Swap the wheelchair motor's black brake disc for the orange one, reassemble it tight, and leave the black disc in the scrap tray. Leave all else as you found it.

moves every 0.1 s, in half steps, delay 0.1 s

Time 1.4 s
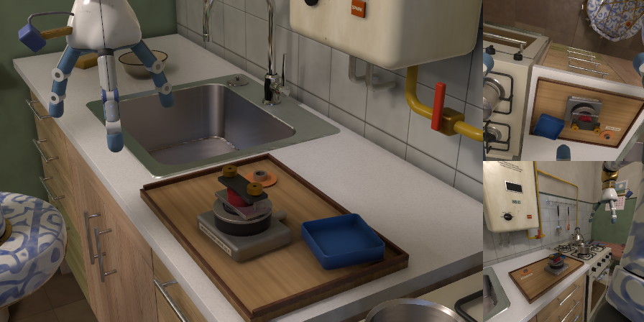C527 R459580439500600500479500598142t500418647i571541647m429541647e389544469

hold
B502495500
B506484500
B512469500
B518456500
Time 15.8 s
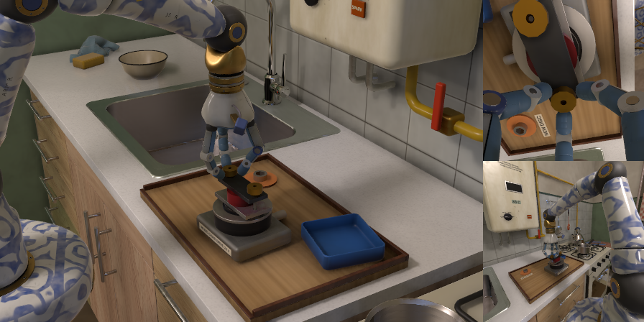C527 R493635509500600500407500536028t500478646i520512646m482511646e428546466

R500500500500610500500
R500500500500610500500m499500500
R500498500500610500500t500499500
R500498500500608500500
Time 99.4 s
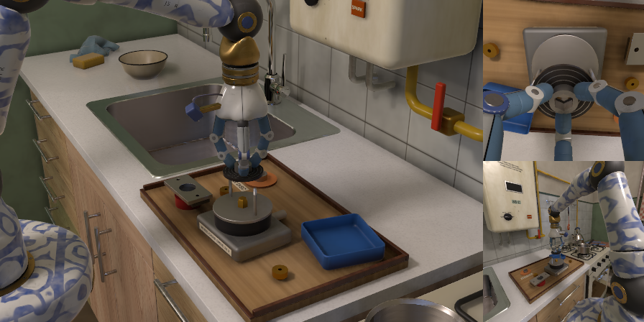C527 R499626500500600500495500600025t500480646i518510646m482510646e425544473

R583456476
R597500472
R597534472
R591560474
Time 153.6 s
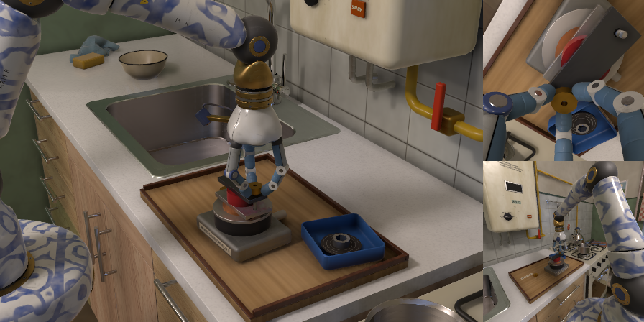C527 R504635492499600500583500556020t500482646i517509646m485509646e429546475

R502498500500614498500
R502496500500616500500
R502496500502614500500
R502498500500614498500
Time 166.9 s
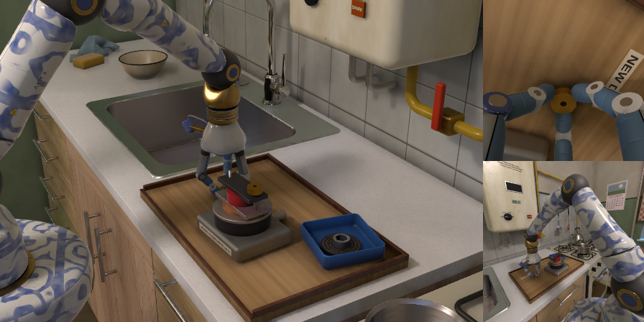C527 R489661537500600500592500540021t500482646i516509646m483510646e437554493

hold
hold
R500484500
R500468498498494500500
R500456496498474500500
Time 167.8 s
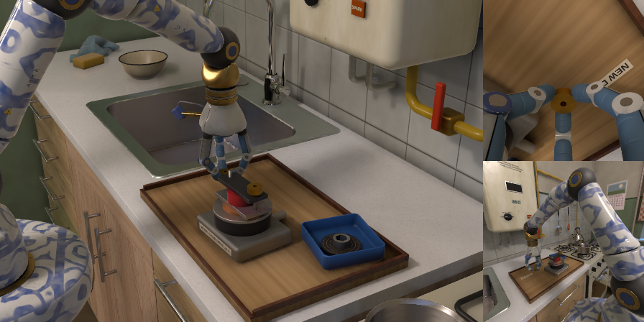C527 R490649535500600500567500574021t500482646i515509646m483509646e434551489

R503458474500396500500
R503460470498394500500
R505462468498396500500
R504466466498396502500
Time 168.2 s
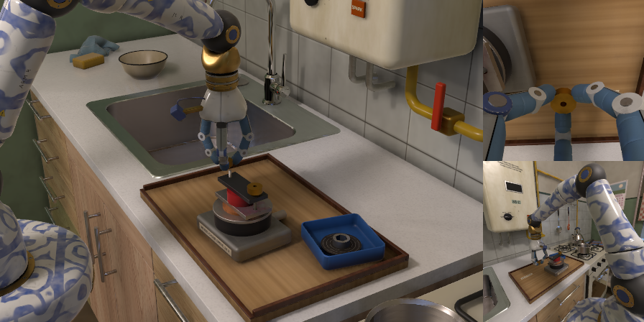C527 R490641530500600500498500600020t500482646i515509646m483509646e432548482

R504468464500394500500
R504468462500394500500
R504470460500396500500
R506474458498396500500
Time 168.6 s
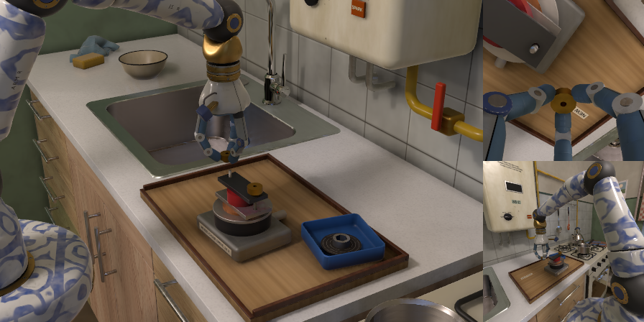C527 R491634522500600500430500571020t500482646i515509646m483509646e430546476

R506476458498398500500
R506478456500408500500
R506484456500424500500
R502496464500452500500
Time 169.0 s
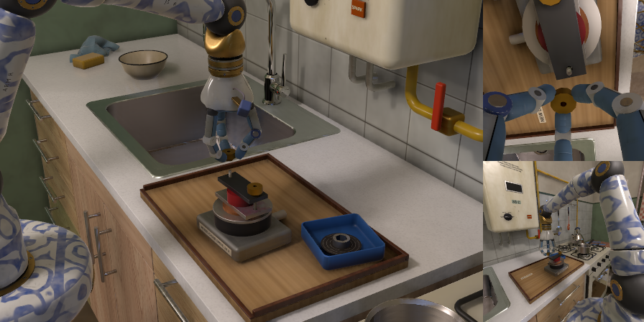C527 R493629513500600500401500510020t500482646i515509646m483509646e427545470

R501508478500478500500
R502508490
hold
R500500500
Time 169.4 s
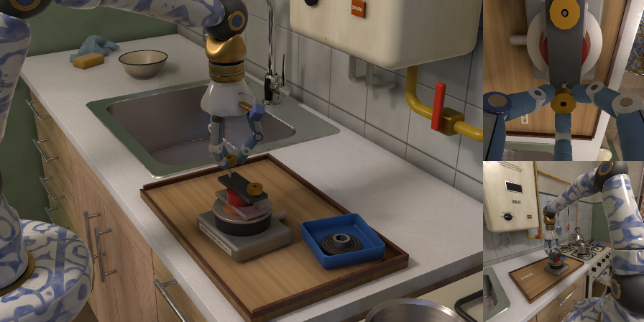C527 R493630509500600500400500494020t500482646i515509646m483509646e426545468

hold
R500500500498498500500
R500502500498488500500
R500502500500476500500
R500504498500466500500
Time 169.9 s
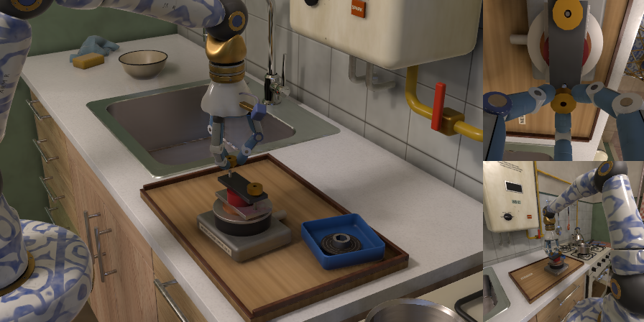C527 R493630509500600499400500491020t500482646i515509646m483509646e427545468

R500504498500464500500
R500504498500466500500
R500506498500472500500
R500510500500484500500
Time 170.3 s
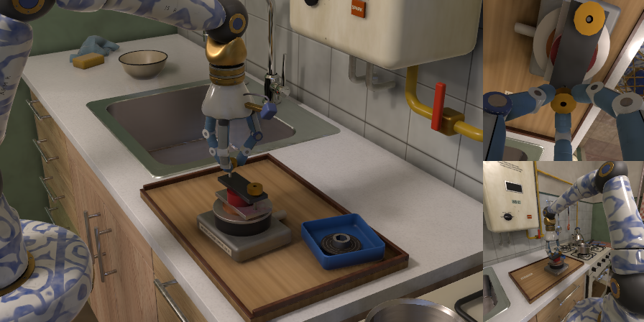C527 R493631508500600500406500465020t500482646i515509646m483509646e428545466

R500512500
R500508500
hold
R500500500
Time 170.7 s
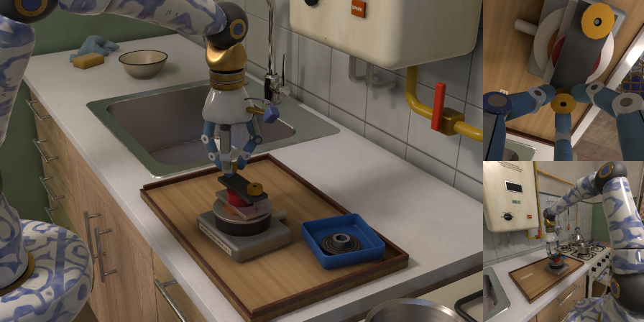C527 R493633508500600500408500461020t500482646i515509646m483509646e429546466

hold
R500500500i486491492m517490490
R500506500i485490492m518490490
R500510500500506500500
R500508500500544500500t500513494
R500504498500588500500i484491491
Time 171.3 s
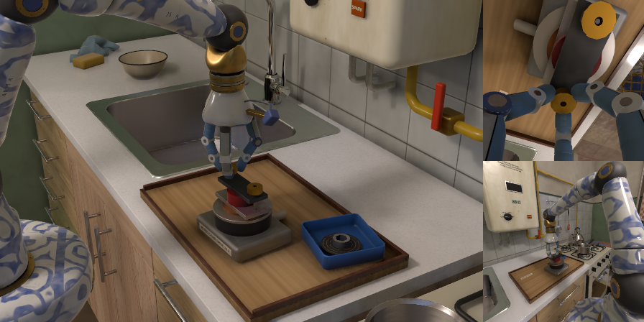C527 R493634508500600500407500462020t500482646i516508646m484510646e429546466

R500504498500610500500
R500504498500616500500
R500504500500616500500
R500502500500614500500
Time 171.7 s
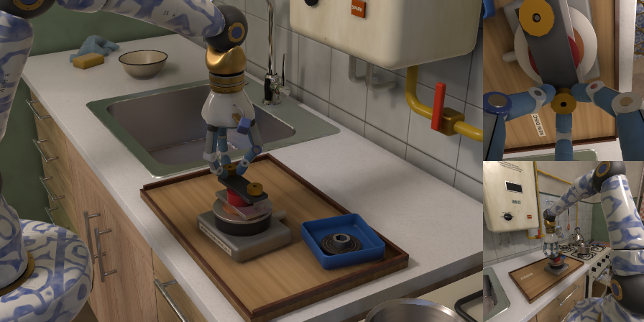C527 R493635508500600500405500531020t500482646i516508646m484510646e427545469

R502502498500614500500i484492491m516488490
R502502498500614500500
R502502498500616500500
R502502500502616500500
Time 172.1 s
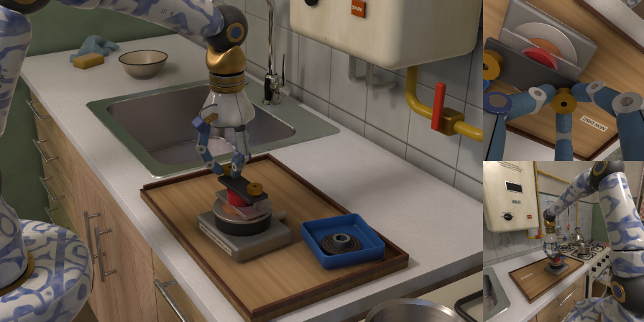C527 R493635508500600500457500590020t500483646i516509646m484510646e426544473

R502502500502616500500
R502502498500614500500
R502502498500616500500
R502502498500614500500t500512495i482492491m515488491
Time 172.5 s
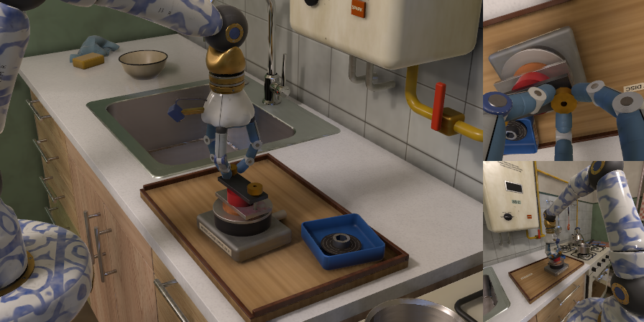C527 R493635509500600500537500593020t500482646i516508646m484509645e424544476

R502502498500616500500
R502502498500616500500
R502502498500614500500
R502502498500616500500
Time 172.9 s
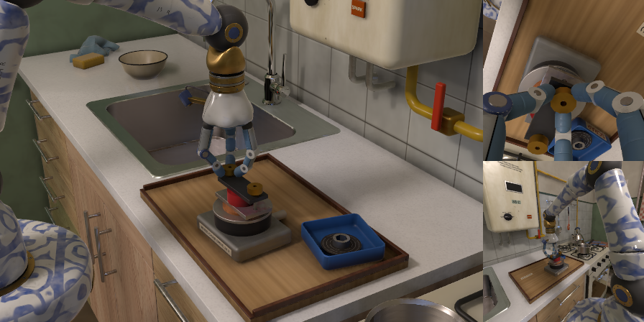C527 R493635509500600500593500537020t500482646i516508646m484509645e423544478

R502502498500614500500
R500502496502616500500
R500502496500614500500
R500502498500614500500
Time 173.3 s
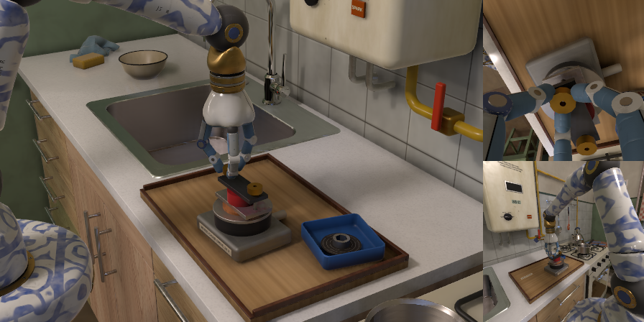C527 R493635509500600500590500457020t500482646i516508646m484508646e423543480

R500502498500616500500
R500502498500616498500e498500502
R500502498500614500500
R500500498500614500500t500514493i484493491m516490491
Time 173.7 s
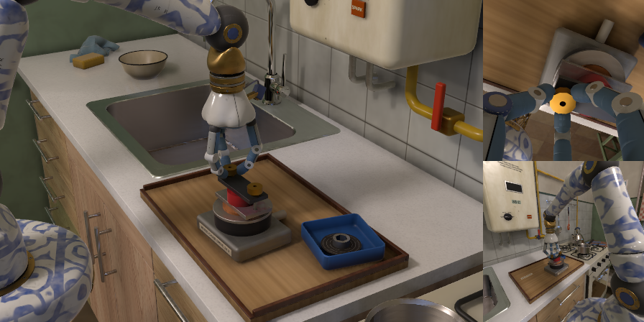C527 R493635509500600500530500405020t500482646i515508646m483508646e422543482

R500502498500616500500
R500502498500610500500
R500500498500588500500
R500500498500558500500t500510496i488494495m513492494
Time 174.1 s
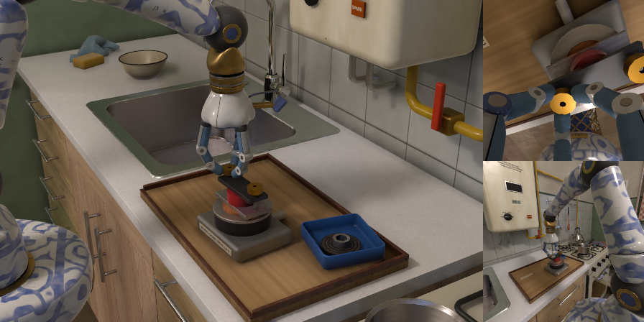C527 R493635509500600501452501412020t500482646i515509645m483508646e421543483

R500502498500528500500t500503498i496498498m505497498
R500502500498504500500t500499500i501500500m500500499
R500502500498478500500t500499500i501501500m499501500
R500502500500452500500t500499500i502501500m499501500
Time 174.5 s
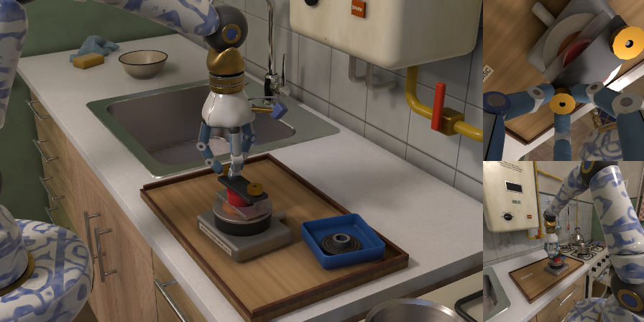C527 R493635508500600500431500428022t500480646i516509646m482509646e421543484

R500500500500422500500t500498500i502501500m499501500
R500500498500402500500t500498500m499501500
R500500500500392500500
R500500500500392500500t500499500i501501500
